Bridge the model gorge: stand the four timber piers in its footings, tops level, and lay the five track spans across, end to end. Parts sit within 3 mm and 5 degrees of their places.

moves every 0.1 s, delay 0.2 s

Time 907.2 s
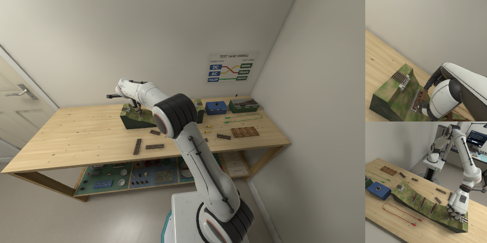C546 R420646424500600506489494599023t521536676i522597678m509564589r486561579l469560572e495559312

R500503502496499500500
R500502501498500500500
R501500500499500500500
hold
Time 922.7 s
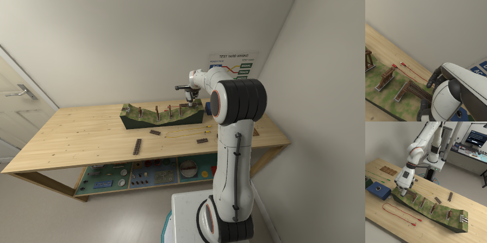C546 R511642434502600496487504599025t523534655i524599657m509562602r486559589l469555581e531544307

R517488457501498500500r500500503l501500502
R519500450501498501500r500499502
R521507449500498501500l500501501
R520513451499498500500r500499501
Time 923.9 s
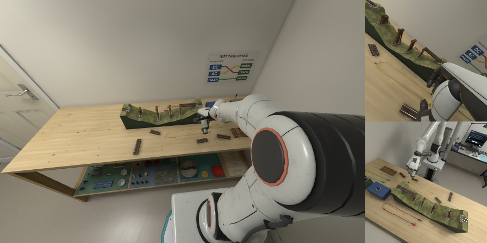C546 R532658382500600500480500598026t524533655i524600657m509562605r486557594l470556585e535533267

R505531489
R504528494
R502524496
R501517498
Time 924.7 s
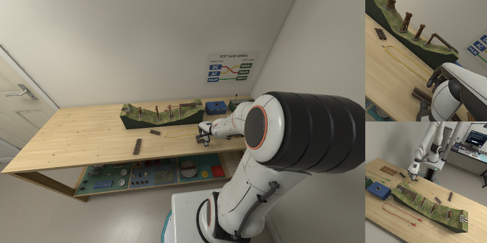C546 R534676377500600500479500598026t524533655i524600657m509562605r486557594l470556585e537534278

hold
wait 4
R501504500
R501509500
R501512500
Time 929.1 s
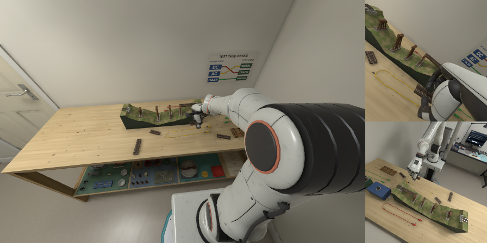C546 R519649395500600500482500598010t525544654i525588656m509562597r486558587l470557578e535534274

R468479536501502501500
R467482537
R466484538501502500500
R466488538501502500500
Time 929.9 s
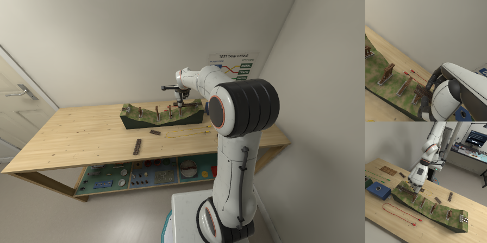C546 R490637428500600500488500599010t525544654i525588656m509562597r486558587l470557578e525541301

R494517507502501501500
R499513500
R501507498
R502501499
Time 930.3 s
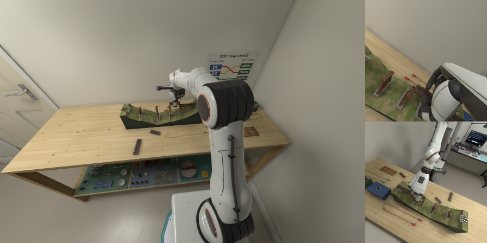C546 R485644433500600500489500599010t525544654i525588656m509562597r486558587l470557578e523545306

R502499499
hold
hold
hold
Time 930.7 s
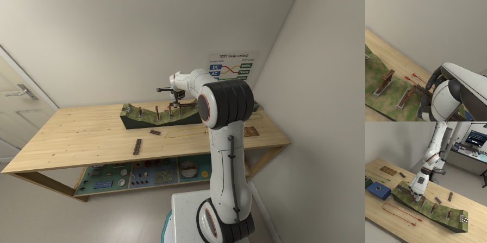C546 R485644433500600501489499599010t525544654i525588656m509562597r486558587l470557578e523545306

hold
R502499499
hold
R501499499
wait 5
R501500499499500500500
R502502500498500499500
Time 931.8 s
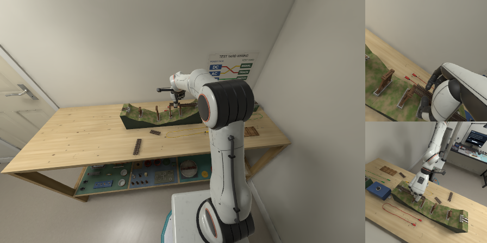C546 R486644433500600501489499599010t525544654i525588656m509562597r486558587l470557578e523545306

R502504500498500499500
R501505500499500499500
R501505499
R500504499
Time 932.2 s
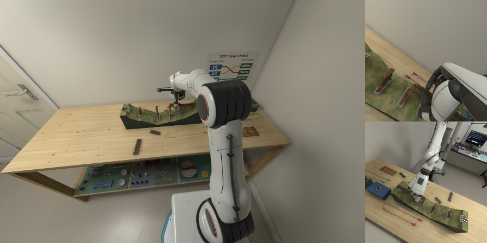C546 R486646433501600498489502599010t525544654i525588656m509562597r486558587l470557578e522546308

R501503499
R501503499
hold
R501500499
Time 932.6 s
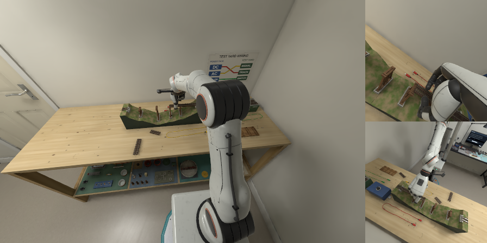C546 R486648433501600498489502599010t525544654i525588656m509562597r486558587l470557578e522546309

R501499499
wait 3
Ri500497500
hold
Rt500502499i500498499
R501499499t501500500i500500499
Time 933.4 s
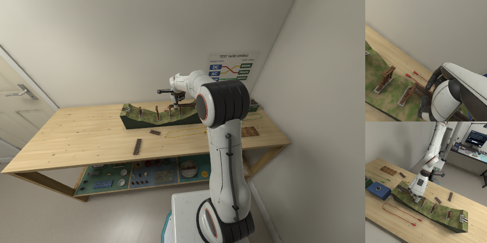C546 R486648433501600499489502599010t524544654i525588657m509562597r486558587l470557578e522546309

Rt500499500i500501500
R501498499t500498500i500502500
Rt500497500i500503500
hold
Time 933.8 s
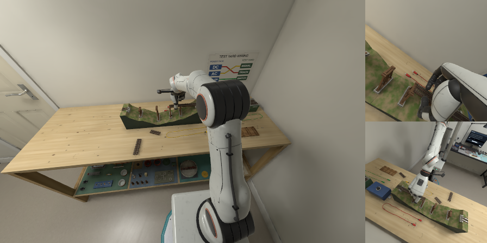C546 R486648433501600498489502599011t524543654i525589656m509562597r486558587l470557578e522546308

Ri500502500m500500503r500500502l500499502
R501494500t499496500i499504500m500500505r500500503
R501486499t499492501i499508500m500500506l500500502
R504477497m500500504r500500503l500500502
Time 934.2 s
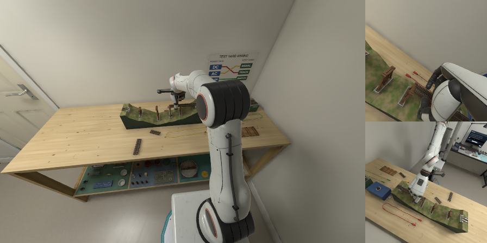C546 R486647433501600499489502599016t524540654i525593656m509561600r486558588l469556580e522546308

R509472494t500496500m500500503r500500503l501500502
R520472489500502500500r500500503l501500502
R535477482500504500500r500500503l501500502
R545486476500505500500
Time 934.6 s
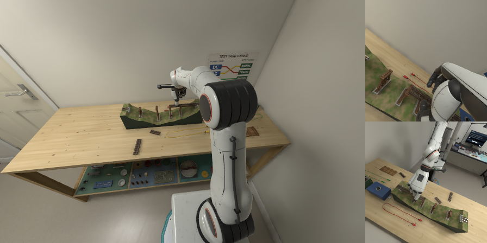C546 R490637431501600499490501599026t524533655i524600656m509561605r486558592l470556582e525543303

R548494474500505500500l500499502
R549500473499505500500
R549504474499505500500
R549507474499506500500
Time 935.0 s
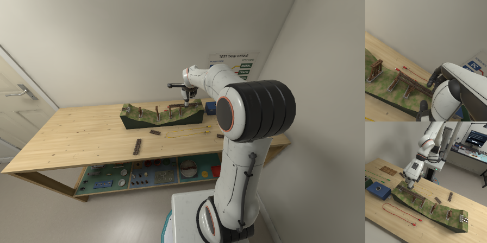C546 R510633420500600500497500600027t524533655i524600656m509561605r486558594l470555585e531537290

R549510474499506500500
R548512474499505499500
R548514475499505499500
R548516475500505499500
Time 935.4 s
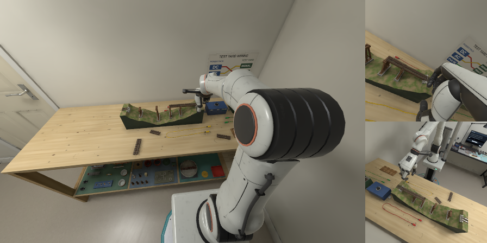C546 R530637410499600500506500600026t524533655i524600656m509561605r486558594l470555585e535535280

R547519475500505499500
R545521475499505499500
R544523476499505499500
R543526478500505499500
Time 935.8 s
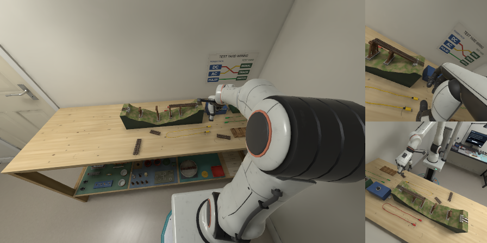C546 R550645399499600500513500599026t524533655i524600656m509561605r486558594l470555585e537534275

R541530478500505499500
R535532481500504499500
R527531486500503499500
R521530489
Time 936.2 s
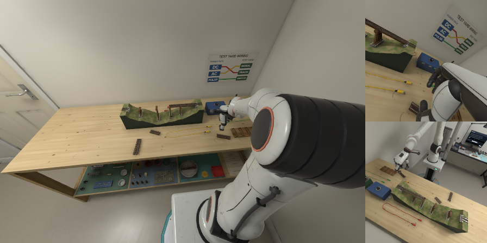C546 R567658390499600500520500598026t524533655i524600656m509561605r486558594l470555585e539534276

R515527491500501499500
R509523494500501499500
R505520497500501499500
R502518498
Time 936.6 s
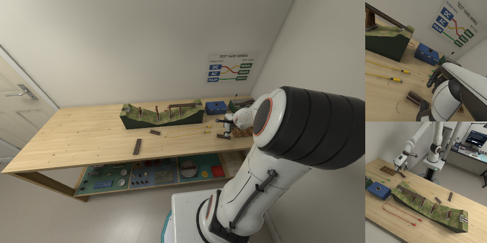C546 R574669387499600500522500598026t524533655i524600656m509561605r486558594l470555585e542535282

R501515499
R500510499
R500504500
hold
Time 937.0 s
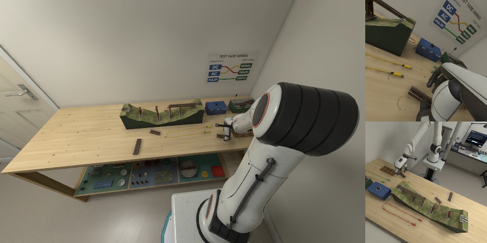C546 R575676386500600500522500598026t524533655i524600656m509561605r486558594l470555585e545537287

hold
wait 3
R499499500
hold
hold
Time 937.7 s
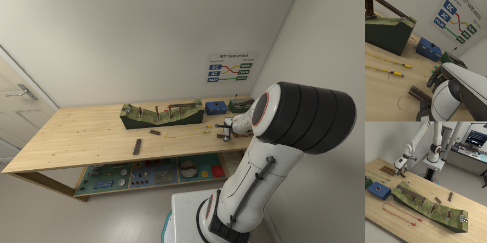C546 R575676386500600500522500598026t524533655i524600656m509561605r486558594l470555585e545537287

hold
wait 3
R500504499
R500509499
R500512499
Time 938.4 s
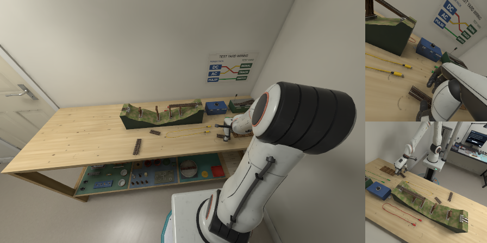C546 R574677386500600500522500598026t524533655i524600656m509561605r486558594l470555585e545537288

R500511499t500504500i500498500
R500510499i500499500r499500499l500500499
R500509499t500505499i500496499m500500498r499500497l501501497
Rt500500499i500499500m500501500r500499500l501500500
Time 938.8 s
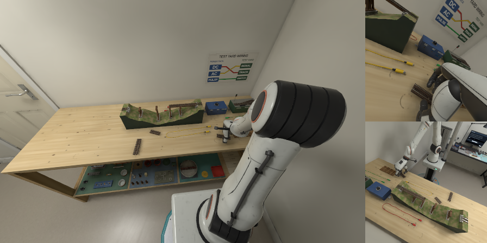C546 R574682386500600500522500598023t524536655i524598656m509561605r486558594l470555585e547538292

Rt500502499i500497499m500500499r500500499l501500500
Rt500499501i500500501m500500501r500500501l500500502
Rt500501500i500498500l500501500
R500500500t500501501i500499501m500500501r500500501l500500501
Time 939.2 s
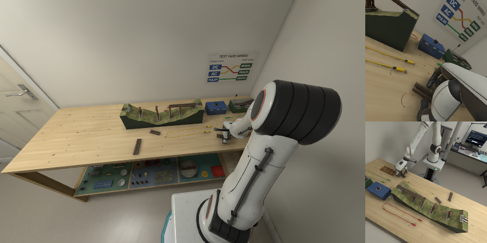C546 R574684386500600500522500598020t524537654i524596656m509562605r486557593l470556584e547539293

Rt501507500i501493500
Rt500511500i501489500
Rt500500499i500499499
Rt500501498i500498498m500500497r500500497l501500497
Ri500499498m500500495r500500496l501500496
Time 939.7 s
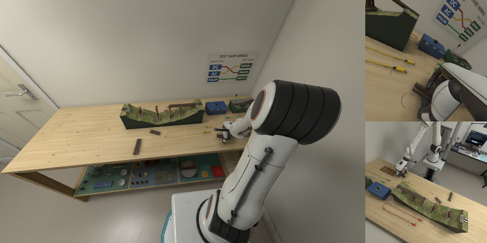C546 R574684386500600500522500598012t524543655i524590657m509561605r486557594l470555585e547539293

R500498499i500498500r500500496
R500497499t500503500i500497500m500500496r500501496l500501497
R500496499m500501497l500501497
Rr500501497
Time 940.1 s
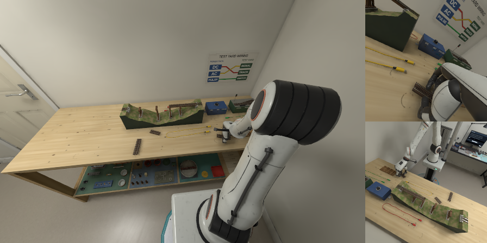C546 R574683386500600500522500598012t524543653i525590656m509562600r486557590l470556581e547539292

R500498500t501503500i501497499m500500499
Rm500500499
Rt501504499
Ri500497499
